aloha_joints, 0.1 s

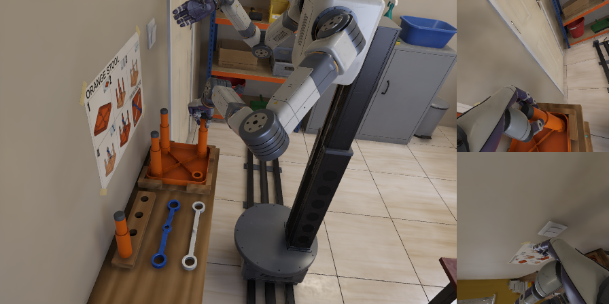R joints 26 32 -12 124 -105 56 -81, 505 -65 544, -3 99 14, 90 8 -43, 96, tips 15 -12 123, 21 106 124, 4 106 125, -13 107 122, -28 104 102. L joints 46 46 -79 116 42 -49 20, 429 76 174, 0 1 -100, -59 81 1, 17, tips 23 -32 123, 24 -66 125, 6 -61 124, -10 -43 56, -22 -41 50. Torso joints 887. Base. Camera 347 1073 839, -2 -78 -62, -99 -5 10
[0.798, 0.808, -1.377, 2.026, 0.728, -0.851, 0.344, 0.17, 0.023, -0.032, 0.123, 0.024, -0.066, 0.125, 0.006, -0.061, 0.124, -0.010, -0.043, 0.056, -0.022, -0.041, 0.050, 0.450, 0.551, -0.207, 2.167, -1.834, 0.981, -1.422, 1.00, 0.015, -0.012, 0.123, 0.021, 0.106, 0.124, 0.004, 0.106, 0.125, -0.013, 0.107, 0.122, -0.028, 0.104, 0.102, 0.887, 0.000, 0.000, 0.000]

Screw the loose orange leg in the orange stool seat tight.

[0.834, 0.820, -1.411, 2.002, 0.844, -0.789, 0.197, 0.01, 0.009, -0.061, 0.110, 0.022, -0.049, 0.119, 0.006, -0.051, 0.119, -0.010, -0.043, 0.056, -0.021, -0.041, 0.050, 0.450, 0.552, -0.206, 2.171, -1.834, 0.982, -1.419, 1.00, 0.015, -0.012, 0.123, 0.021, 0.106, 0.124, 0.004, 0.106, 0.125, -0.013, 0.107, 0.122, -0.028, 0.104, 0.102, 0.887, 0.000, 0.000, 0.000]
